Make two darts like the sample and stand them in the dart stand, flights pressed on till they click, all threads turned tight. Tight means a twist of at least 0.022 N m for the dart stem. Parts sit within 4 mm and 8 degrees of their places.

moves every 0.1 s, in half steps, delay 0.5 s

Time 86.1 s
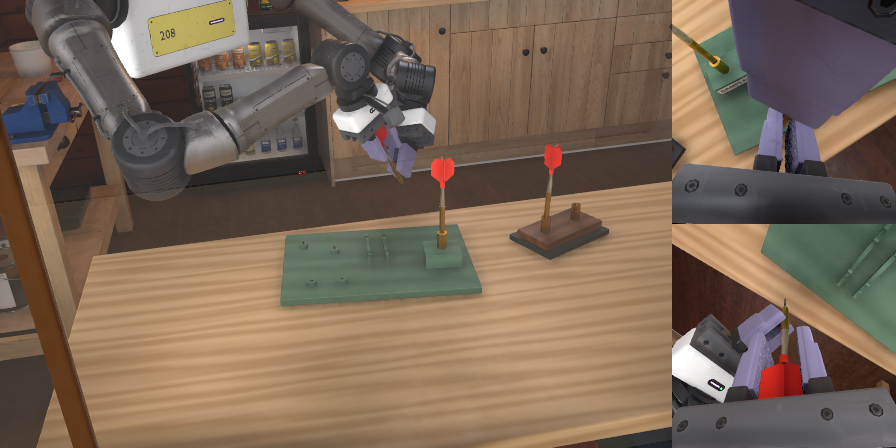C528 R515615533538590519432542440026e427594489 L520627537478570431418525551007e527606649

hold
R499494497
R493482495
R484460492
R473436488e489466472
R463420484496498499500
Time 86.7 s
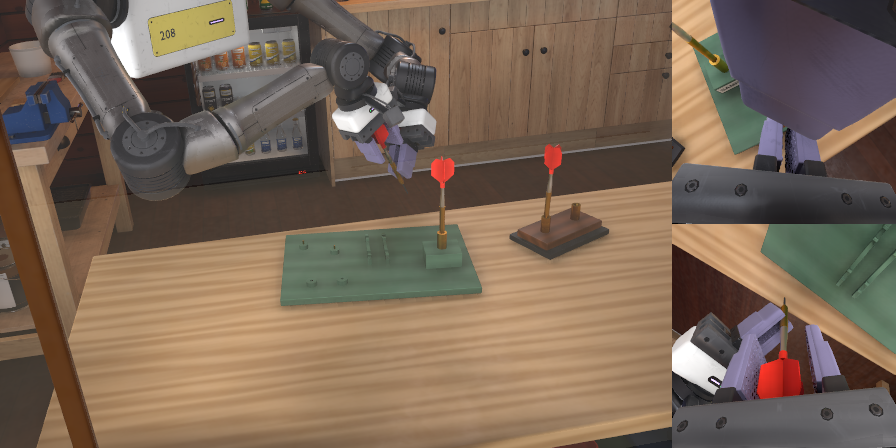C528 R515614533538590519432542440040e427594489 L521627537479570432418525551007e527606649

R455418483491494496500
R449434489479490494500 L506500500502498501500
R442454495464482488500 L518500503502494501500
R444472502456478487500 L539500504501490503500
R450480502457480490500 L564504507502484505500
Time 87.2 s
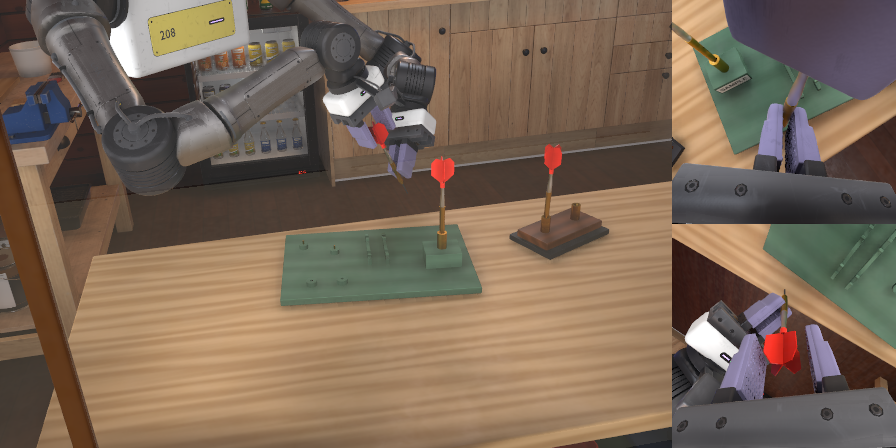C528 R509602531539590518432541439040e425587484 L521627537479570432418525551007e527606649

R463484503466486494500 L587504507503478508500
R476488502477490498500 L600502506503472508500e515482501
R487494501487494499500 L606504508503470508500
L608504509503470510500
R498500499 L607506511503472510500
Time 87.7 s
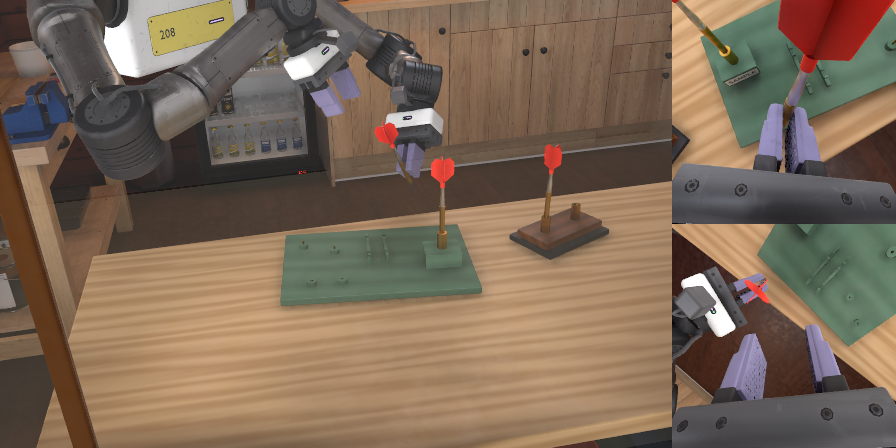C528 R497591530545589499444528422040e421580478 L526628537481570431415523547007e528605650

L606504508501472509500
L606504508501472509500
L606504508501470509500
L606504508499470508500
L603504509499472508500
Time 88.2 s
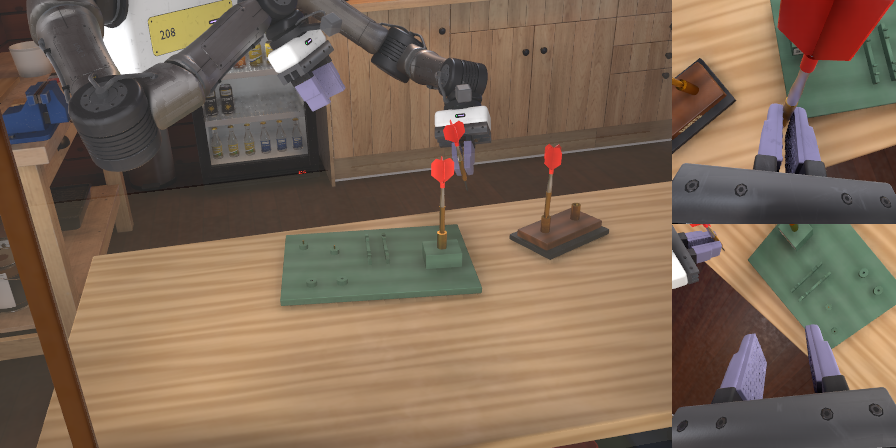C528 R492589530548587489450517415040e421576476 L552629539492571430404514525007e531602650

L593504508499474508500
L579502506498478506500
L558502505499484504500
L539502504499490504500
L521500501499494502500
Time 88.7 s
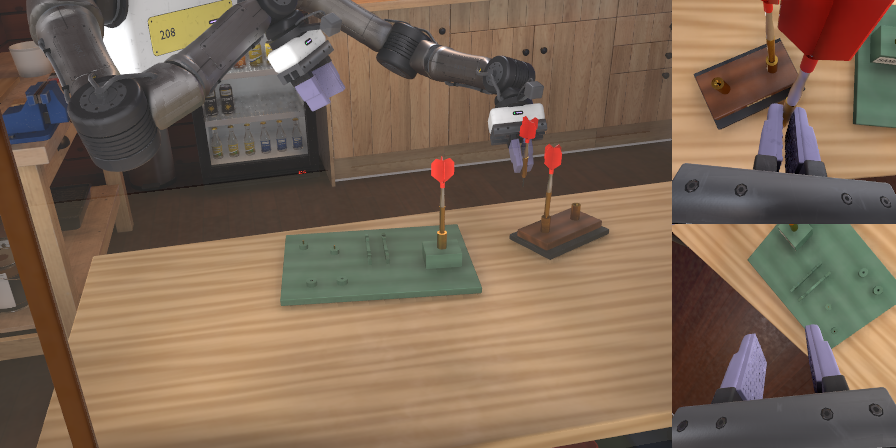C528 R492589530547587489450517415040e421576476 L580630542504571430400506500007e533598643

L510500502
L502500501500498500500
hold
hold
L501500492494500498500
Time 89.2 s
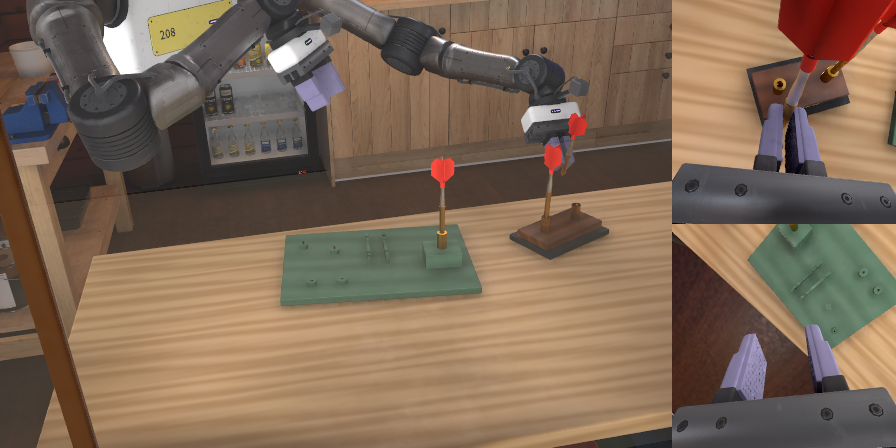C528 R492589530547587489450517415040e421576476 L597631543511571430401500485007e535594635

L503498482486500497500
L504496467474500496500
L506496455463500495500
L507498453460500493500
L505502459463500495500
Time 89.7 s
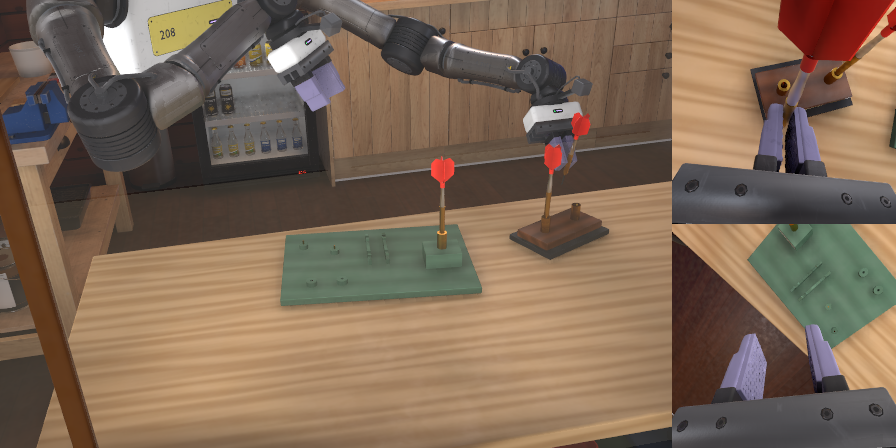C528 R492589530547587489450517415040e421576476 L597630543512570429401501484007e535594635

L503516475478500496500
L502530490490500498500
L501536498
L501536498
L501530498
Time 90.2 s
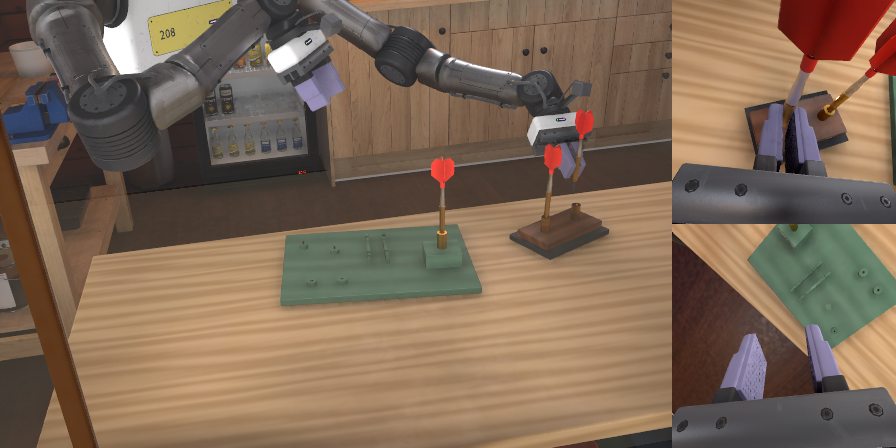C528 R492589530547587489450517415040e421576476 L598630533514546412401500484007e530598626

L501522498
L501512498
hold
hold
L501498498500500500515
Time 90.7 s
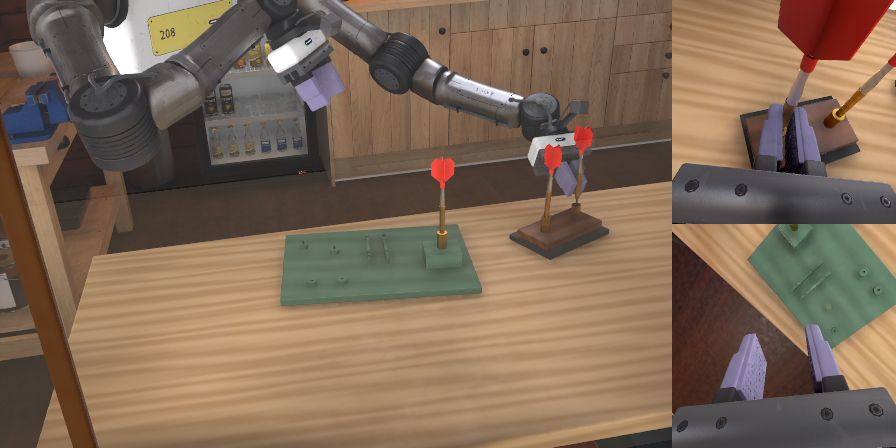C528 R492589530547587489450517415040e421576476 L599638532514542410401500484007e528599619

hold
hold
hold
hold
hold
L499500502
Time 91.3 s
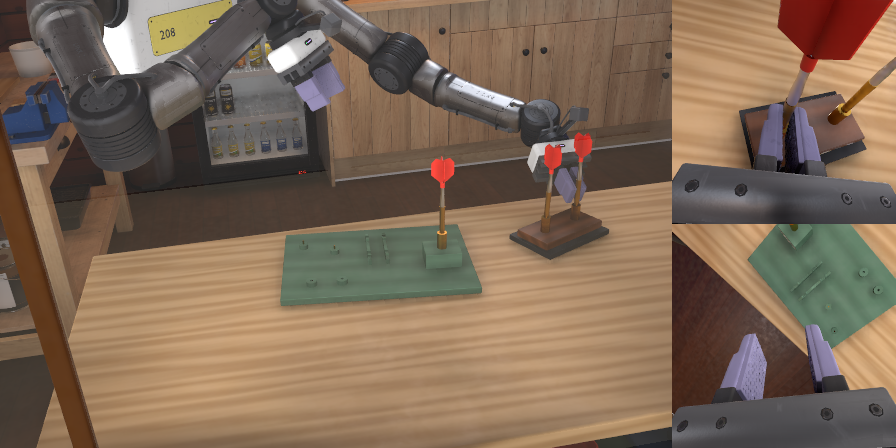C528 R492589530547587489450517415040e421576476 L599640531514542410401500484009e528598618

L498496512
L497490525501500496500
L495484541510504485500
L492478548518508468500
L493478547531512452500
L494484538538516444500
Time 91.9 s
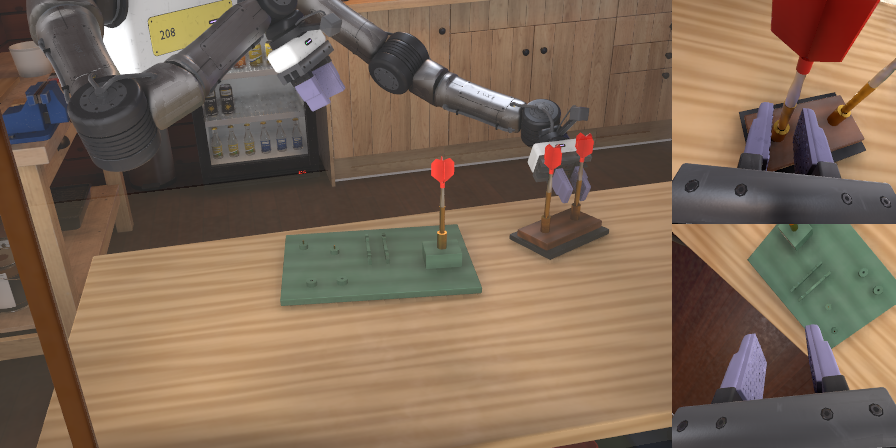C528 R492589530547587489450517415040e420576476 L599640531514542410401500484022e528599619

L495484530543520442500
L497486531547522443500
L497484531550524446500
L499484532553526450500
L497484531556528455500
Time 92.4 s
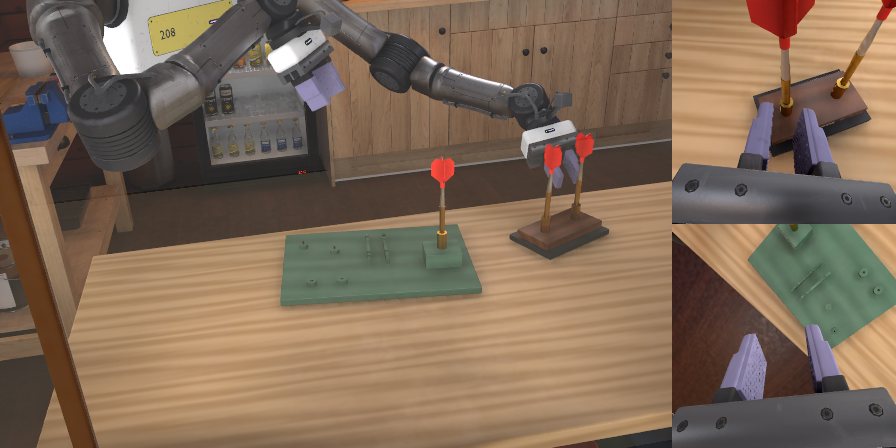C528 R492589530547587489450517415040e420576476 L597635542521552417404528493022e531601639

L496484533557530457500
L496484533555532461500
L497486531556534466500
L498486529550530474500
L496488522542526480500
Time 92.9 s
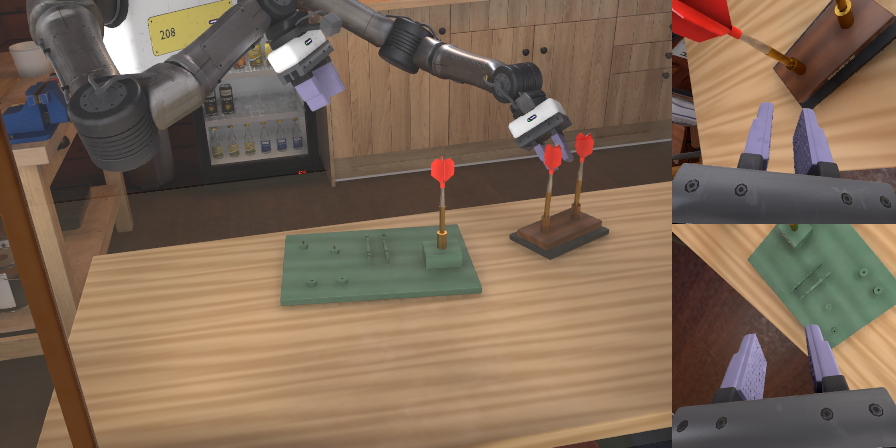C528 R492589530547587489450517415040e420576476 L596632549535569436427562528022e535595647

L496492516528520487500
L498496510518512492500
L500496504510506497500
hold
L500500500500500500500
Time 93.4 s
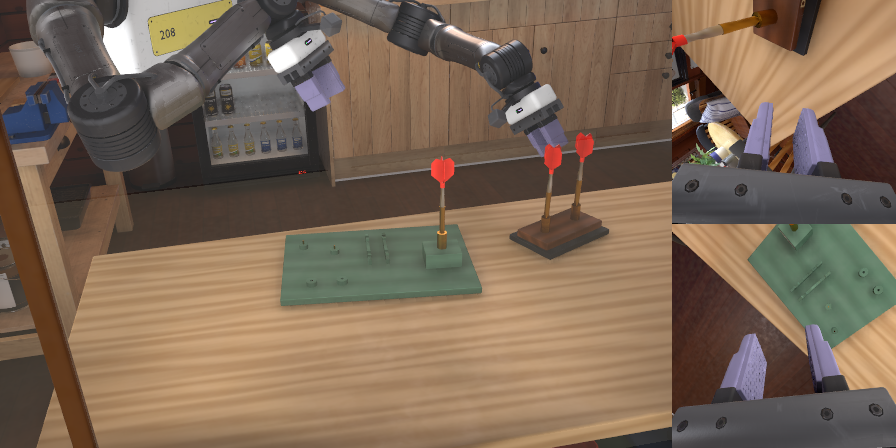C528 R492589530547587489450517415040e420576476 L595627558546581464465553577022e540585649

hold
hold
hold
hold
hold
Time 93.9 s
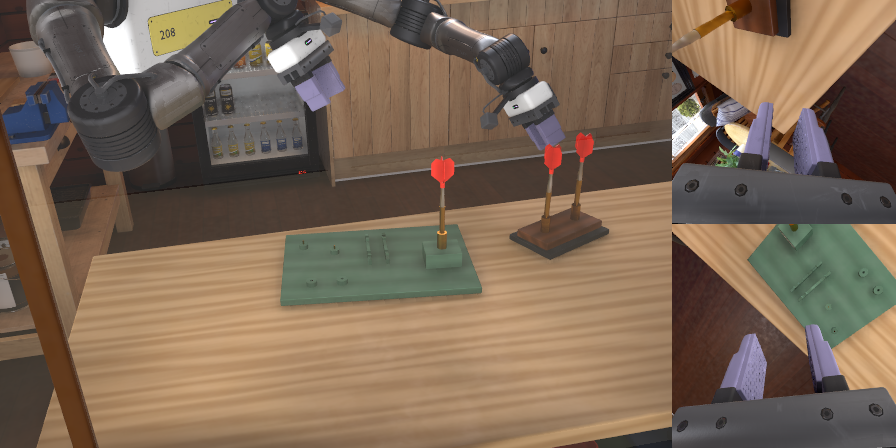C528 R492589530547587489450517415040e421576476 L595626560547583471475545586022e541584649

hold
hold
hold
hold
hold
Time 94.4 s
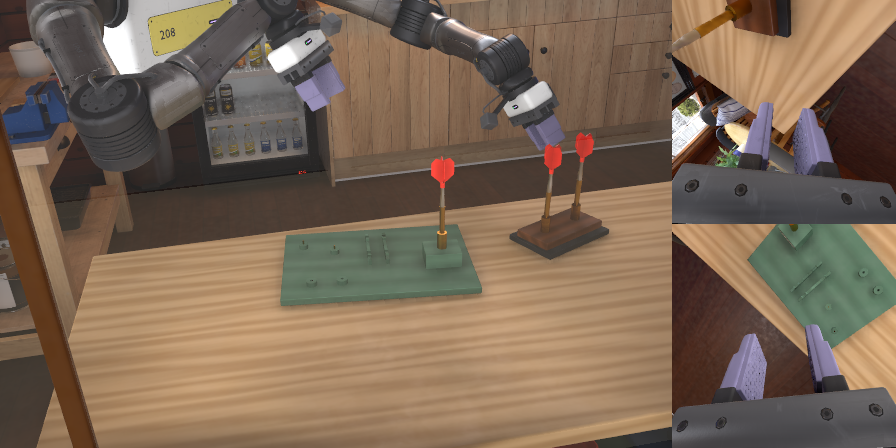C528 R492589530547587489450517415040e421576476 L595626560548583470475545586022e541584649

hold
hold
hold
hold
hold
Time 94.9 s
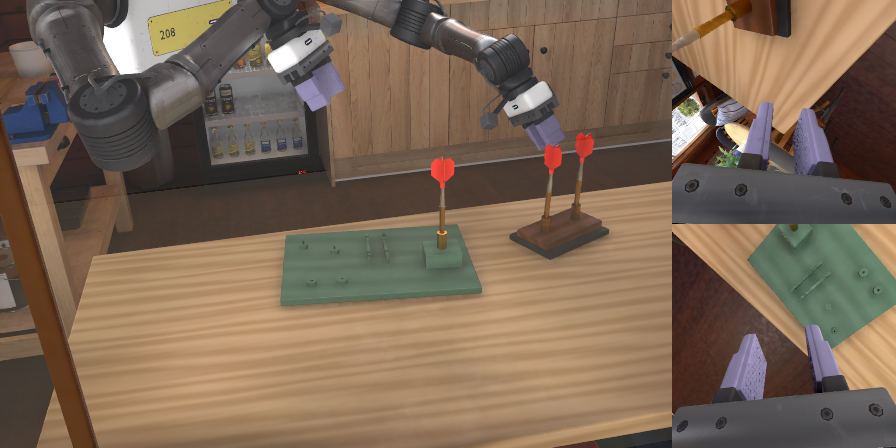C528 R492589530547587489450517415040e421576476 L595626560548583470475545586022e541584649

done
